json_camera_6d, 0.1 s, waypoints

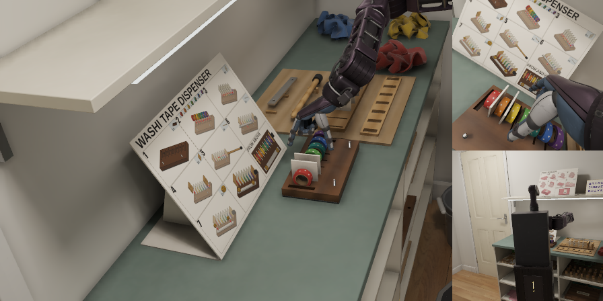R 193 -15 1293, 3 95 32, -92 -10 38, 57, tips 13 -9 104, 13 87 104, 6 36 59, -8 34 51, -18 33 46. Base. Camera 785, -14 -84 -53
{"arm": {"position": [0.193, -0.015, 1.293], "rotation": [-0.397, 0.302, -0.867, -0.917, -0.103, 0.384], "gripper": 0.057, "thumb": [0.013, -0.009, 0.104], "index": [0.013, 0.087, 0.104], "middle": [0.006, 0.036, 0.059], "ring": [-0.008, 0.034, 0.051], "little": [-0.018, 0.033, 0.046]}, "base": [0.000, 0.000, 0.000]}

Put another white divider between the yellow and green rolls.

{"arm": {"position": [0.219, -0.055, 1.345], "rotation": [-0.394, 0.304, -0.867, -0.919, -0.105, 0.381], "gripper": 0.058, "thumb": [0.013, -0.009, 0.104], "index": [0.013, 0.087, 0.104], "middle": [0.006, 0.037, 0.062], "ring": [-0.008, 0.034, 0.053], "little": [-0.018, 0.033, 0.048]}, "base": [0.000, 0.000, 0.000]}
